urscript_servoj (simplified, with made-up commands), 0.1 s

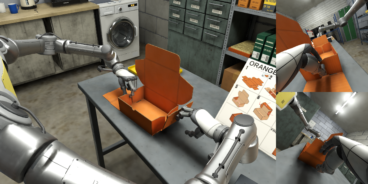R joints 41 54 -30 76 143 -75 -81, 627 -232 101, -2 71 -71, -1 71 71, 43, tips 14 21 134, 26 81 136, 6 81 135, -11 43 71. L joints 49 57 -55 101 127 -42 -47, 586 105 53, -14 -49 -86, -28 85 -44, 0, tips 19 -45 121, 19 -61 124, 7 -48 68, -11 -47 60. Torso joints 670. Base. Camera 155 -675 667, 44 71 -55, 84 -54 -3
right: servoj([0.7127, 0.9367, -0.5210, 1.3275, 2.5003, -1.3169, -1.4208])
right: rq_move(148)
right: set_thumb([0.014, 0.021, 0.134])
right: set_index([0.026, 0.081, 0.136])
right: set_middle([0.006, 0.081, 0.135])
right: set_ring([-0.011, 0.043, 0.071])
left: servoj([0.8608, 1.0006, -0.9618, 1.7655, 2.2200, -0.7248, -0.8253])
left: rq_move(255)
left: set_thumb([0.019, -0.045, 0.121])
left: set_index([0.019, -0.061, 0.124])
left: set_middle([0.007, -0.048, 0.068])
left: set_ring([-0.011, -0.047, 0.060])
set_torso([0.670])
set_base([0.000, 0.000, 0.0000])

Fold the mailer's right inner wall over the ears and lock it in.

right: servoj([0.7533, 0.9230, -0.5566, 1.3487, 2.5091, -1.3075, -1.4017])
right: set_middle([0.007, 0.081, 0.135])
left: servoj([0.8510, 0.9922, -0.9613, 1.7574, 2.2232, -0.7239, -0.8335])
left: set_thumb([0.017, -0.060, 0.116])
left: set_index([0.025, -0.036, 0.104])
left: set_middle([0.007, -0.048, 0.069])
left: set_ring([-0.011, -0.046, 0.060])
set_base([0.000, 0.000, 0.0003])
